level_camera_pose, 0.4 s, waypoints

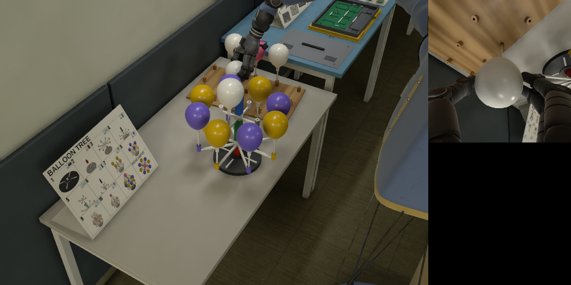R 92 1191 1800, -41 90 -12, 28 0 -96, 86, tips 0 -57 176, 15 52 178, -15 51 178. Base. Camera 2138, 0 67 74, 100 1 0
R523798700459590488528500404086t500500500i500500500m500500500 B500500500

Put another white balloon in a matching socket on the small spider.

R523777700459590488528500404071t500512499i500488499m500489499
